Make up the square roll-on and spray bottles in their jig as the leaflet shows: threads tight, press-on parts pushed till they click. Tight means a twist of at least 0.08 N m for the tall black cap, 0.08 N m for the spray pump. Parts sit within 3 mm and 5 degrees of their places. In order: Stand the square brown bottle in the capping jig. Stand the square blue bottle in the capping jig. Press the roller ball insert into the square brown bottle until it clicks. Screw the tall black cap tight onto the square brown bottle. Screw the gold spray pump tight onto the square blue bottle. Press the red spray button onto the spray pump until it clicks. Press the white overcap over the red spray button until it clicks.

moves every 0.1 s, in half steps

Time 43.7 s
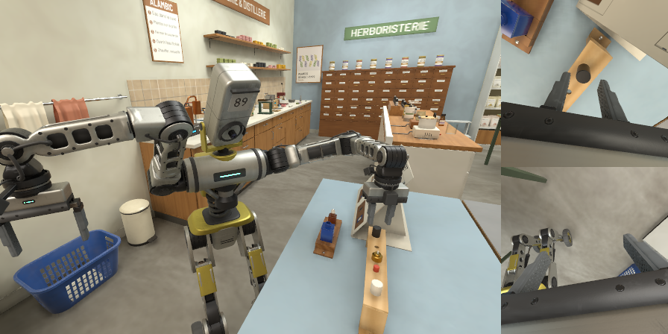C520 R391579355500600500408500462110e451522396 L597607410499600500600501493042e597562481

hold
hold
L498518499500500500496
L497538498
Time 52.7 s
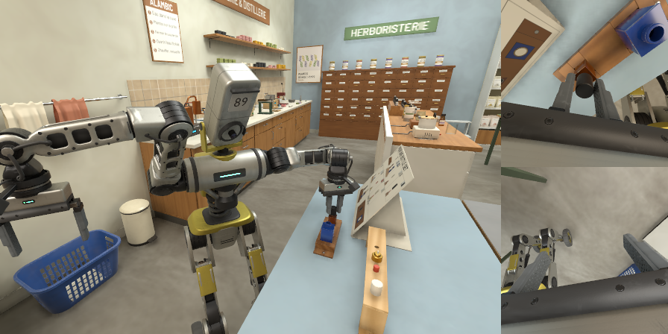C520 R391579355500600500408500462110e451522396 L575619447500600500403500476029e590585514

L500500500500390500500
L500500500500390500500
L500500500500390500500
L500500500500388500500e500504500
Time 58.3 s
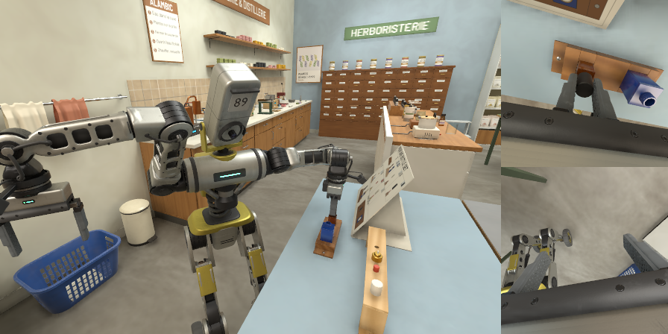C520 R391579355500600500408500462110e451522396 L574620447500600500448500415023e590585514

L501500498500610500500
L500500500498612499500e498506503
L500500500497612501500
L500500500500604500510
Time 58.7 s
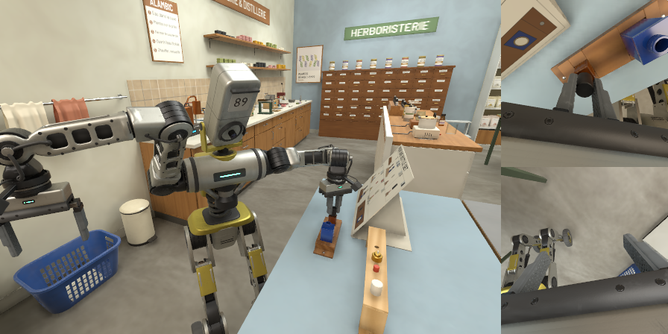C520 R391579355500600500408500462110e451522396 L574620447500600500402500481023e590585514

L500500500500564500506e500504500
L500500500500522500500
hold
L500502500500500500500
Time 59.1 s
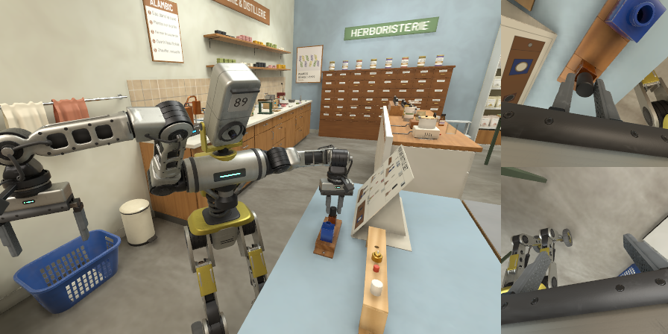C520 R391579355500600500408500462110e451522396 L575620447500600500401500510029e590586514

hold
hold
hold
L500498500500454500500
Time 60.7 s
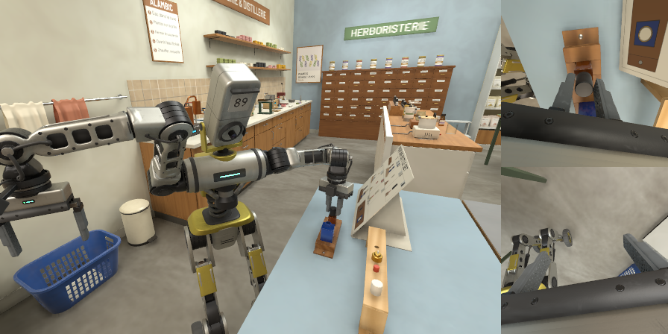C520 R391579355500600500408500462110e451522396 L574620447500600500576500435029e590585514

L500500500500390500500
L500500500500388500500e501504503
L500500500500388500500
L500500500499390502500
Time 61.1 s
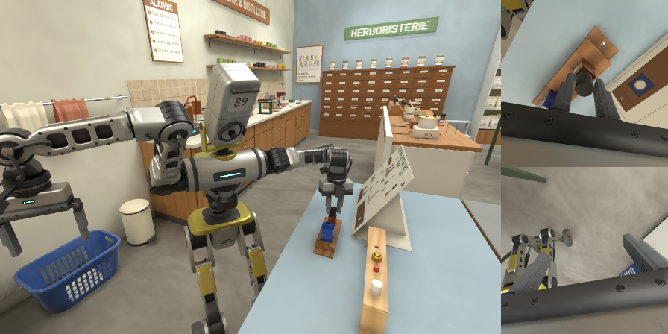C520 R391579355500600500408500462110e451522396 L574620447500600500599500514029e590585514

L500500500499390502500e499504502
L500500500500388500500
L500500500500388500500
L500500500500390500500
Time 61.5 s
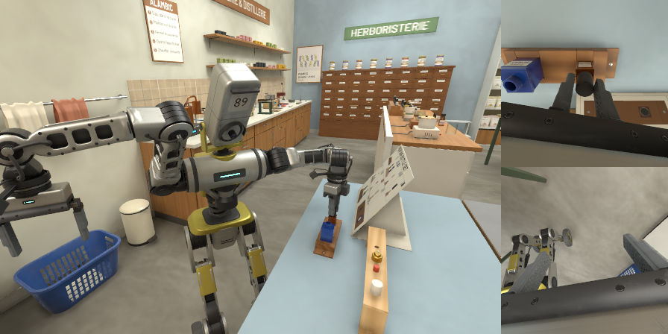C520 R391579355500600500408500462110e451522396 L574620447500600500556500583029e590585515

L500500500500390500500e500502496
L500500500500390500500
L500500500499390502500
L500502500499388502500
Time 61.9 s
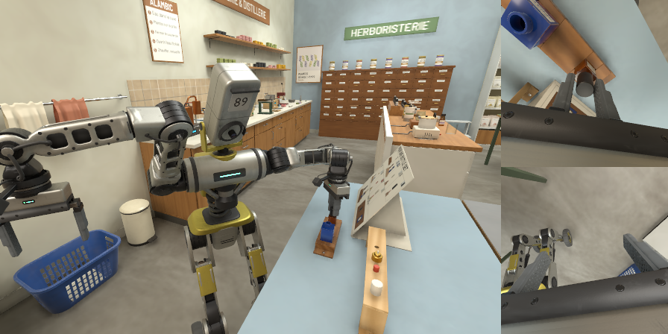C520 R391579355500600500408500462110e451522396 L574620447500600500487500599029e590584515

L500500500500396500500e500502500
L500500500500436500500
L500500500500478500500
hold
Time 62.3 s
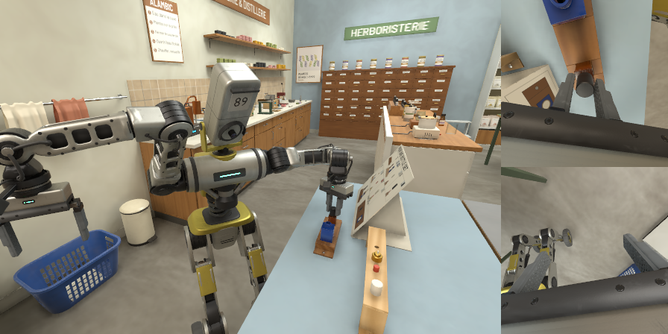C520 R391579355500600500408500462110e451521396 L574620447500600500441500581029e590585515

L500500500500500500488
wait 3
L500500500500500500493
hold
hold
L500500500500548500500
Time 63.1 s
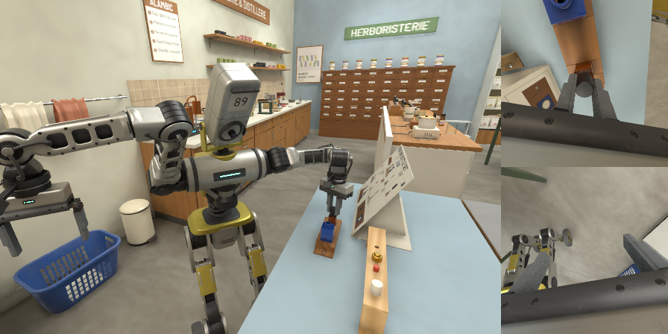C520 R391579355500600500408500462110e451521396 L574620447500600500441500581023e590585515

L500502500500594500500
L500502500500610500500e500500500
L500504500500610500500
L500504500500610500500e500506500
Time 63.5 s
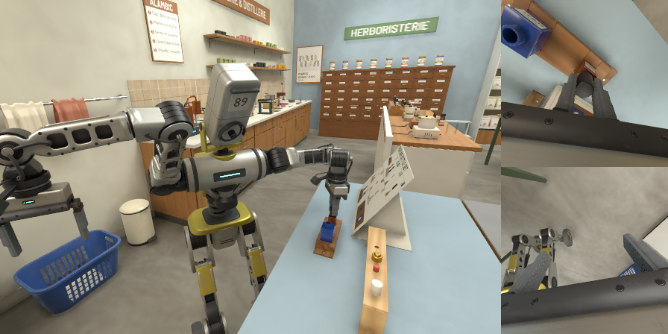C520 R391579355500600500408500462110e451522396 L574620447500600500513500599023e589584515

L501504498500610500500
L501504498500612500500
L501504498500612500500
L500504500498610499500e497506501
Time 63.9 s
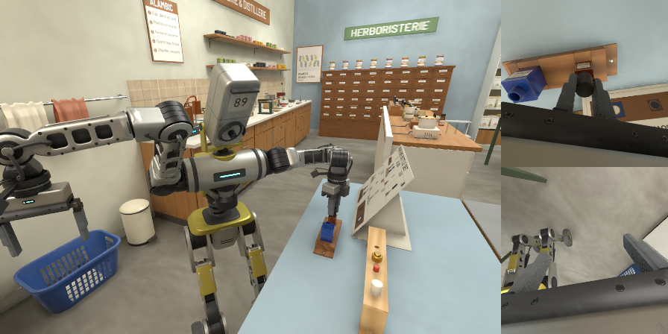C520 R391579355500600500408500462110e451522396 L574620447499600500582500557023e590584515

L500504500498610499500
L501504498500612500500
L501504498501612498500e502504497
L501504498500610500500
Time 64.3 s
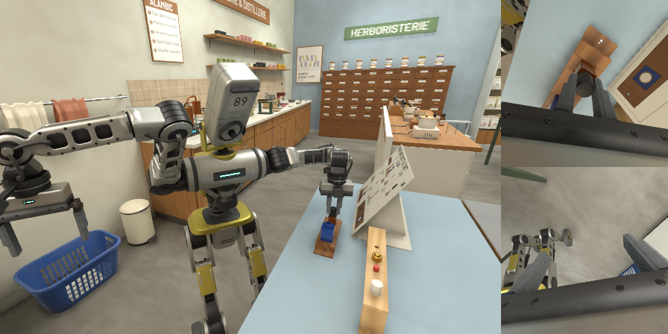C520 R391579355500600500408500462110e451521396 L574620447500600500597500477023e590585514

L501504498498610499500
L500504500498610499500
L501504498500612500500e501504503
L501504498500612500500
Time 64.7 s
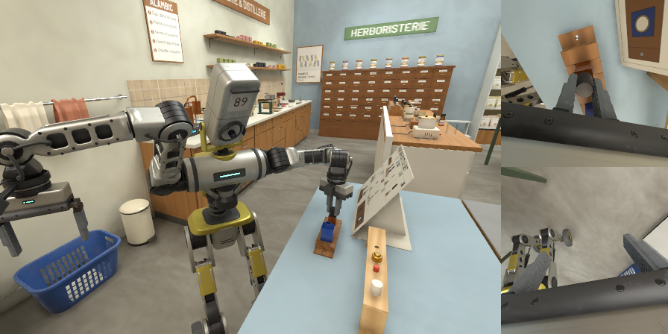C520 R391579355500600500408500462110e451522396 L574621447500600500548500412023e590585514

L501504498500610500500
L501504498498610499500
L501504498498612499500e498508499
L501504498498612499500
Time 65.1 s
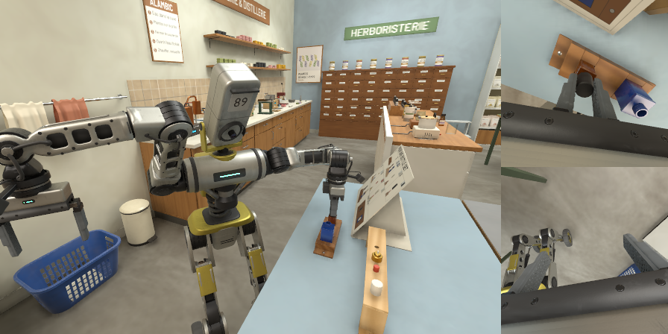C520 R391579355500600500408500462110e451522396 L574621447500600500477500403023e590585514

L501504498498610499500
L501504498500610500500
L501504498500612500500e500506500
L500504500500612500500
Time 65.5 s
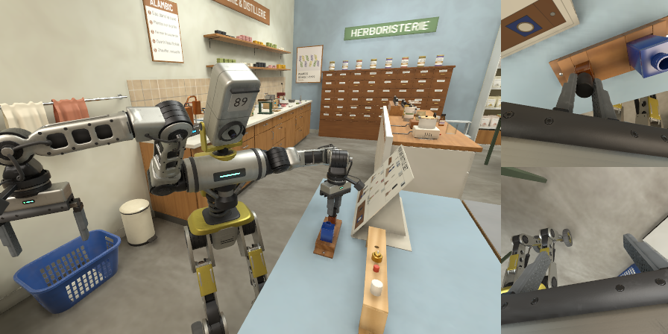C520 R391579355500600500408500462110e451522396 L574621447500600501413500451023e590586514

L500504500500604500500
L500502500500566500500
L502502501500526500500
hold
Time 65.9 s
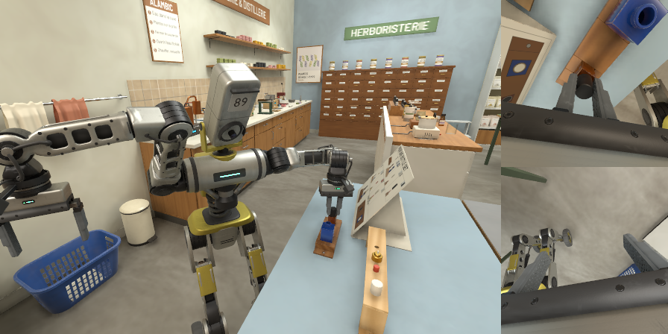C520 R391579355500600500408500462110e451522396 L574621446500600500400500509023e589586515

hold
L502502501501500498515
hold
hold
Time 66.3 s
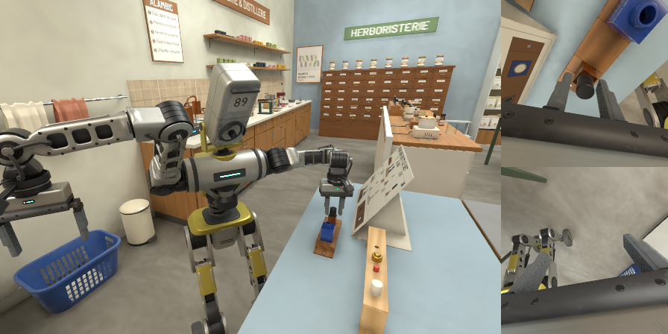C520 R391579355500600500408500462110e451522396 L575621447500600500401500510038e589586515

hold
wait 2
L500476500
L499452497499494502500
L502448480499466502500
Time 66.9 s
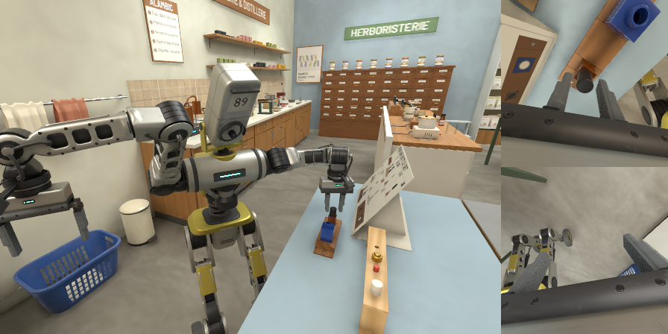C520 R391579355500600500408500462110e451522396 L574616446500600500400500509038e590584513

L506458459502434501500
L509472440502418501500
L511484427500414500503
L514488419498412499500
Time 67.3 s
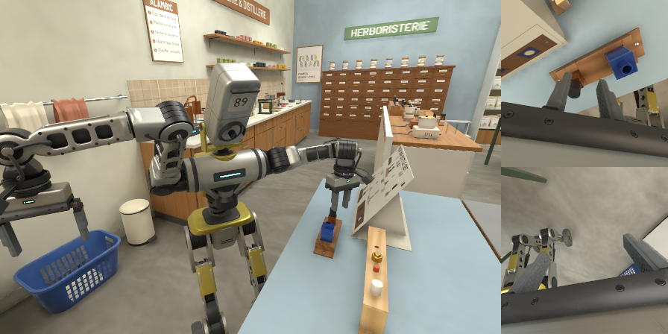C520 R391579355500600500408500462110e451522396 L576609434500600500411500454041e596573501

L513490417498412499500e512444430
L511490416500412500500e506440429
L513490417500410500500
L513490417500410500500
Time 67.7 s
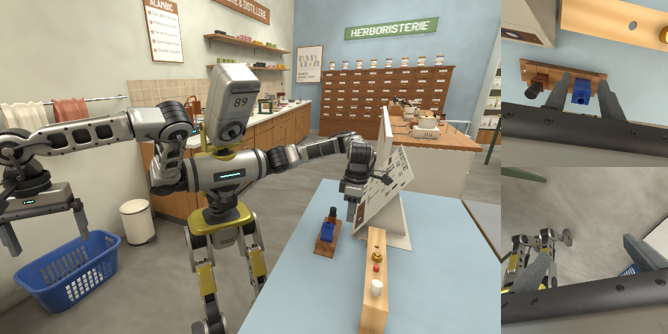C520 R391579355500600500408500462110e451522396 L579607416500600501459500409041e597561485

L513490417498412499500
L513490417498412499500e488464427
L513492417498412499503e482462426
L514494419498412499500
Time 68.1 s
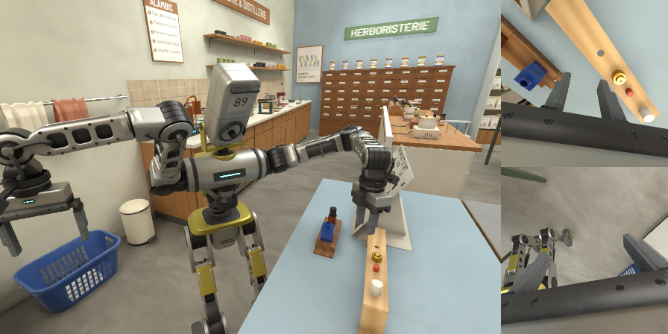C520 R391579355500600500408500462110e451522396 L582605398500600500525500403041e594553468

L512496423500412500500
L510506438500418500500
L506516455498430499500
L505520477498458499500
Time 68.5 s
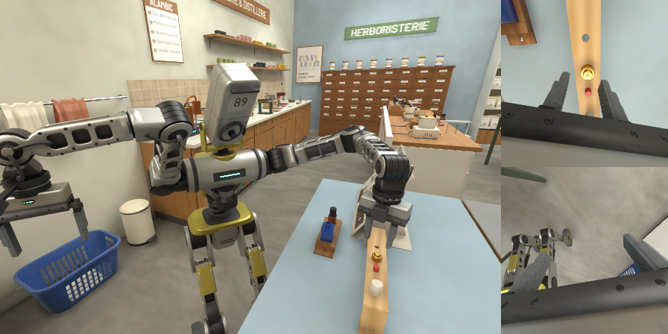C520 R391579355500600500408500462110e451522396 L583606384500600500576500435044e590551456

L502518492500484500500e497498493
hold
hold
hold
